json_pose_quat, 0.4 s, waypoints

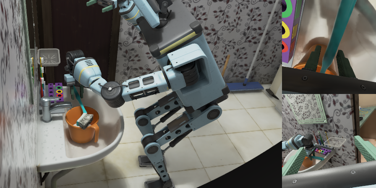R 413 -411 328, 75 66 -7, 66 -75 -2, 110. L 538 9 11, -4 25 -97, -97 -26 -3, 36. Base. Camera 608 1328 1027, -24 -77 -59, -97 21 12
{"right": {"position": [0.413, -0.411, 0.328], "rotation": [0.248, -0.687, -0.252, -0.636], "gripper": 0.110}, "left": {"position": [0.538, 0.009, 0.011], "rotation": [0.089, -0.789, 0.602, 0.090], "gripper": 0.036}, "base": [0.000, 0.000, 0.000]}

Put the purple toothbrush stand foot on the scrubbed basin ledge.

{"left": {"position": [0.551, 0.004, 0.060], "rotation": [0.120, -0.757, 0.642, 0.018]}}
